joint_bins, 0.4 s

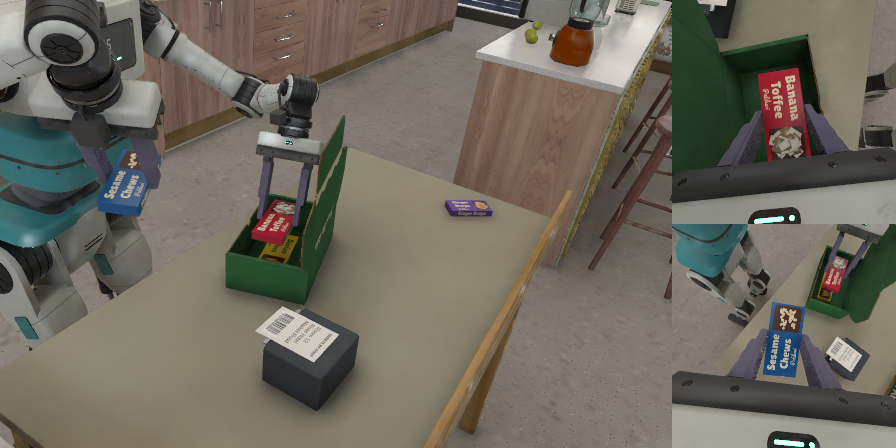R joints 106 60 -76 76 -56 115 -75, 433 -322 1167, -15 46 -87, 95 30 0, 51. L joints 53 23 -45 93 -111 93 -34, 504 39 920, 6 -45 -89, -100 -9 -3, 64. Torso joints 371. Base. Camera 870 -877 1543, -22 82 -54, 94 32 10

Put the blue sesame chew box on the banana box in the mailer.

128 128 128 128 128 128 128 97 118 124 117 115 115 110 122 122 128 128 128 128
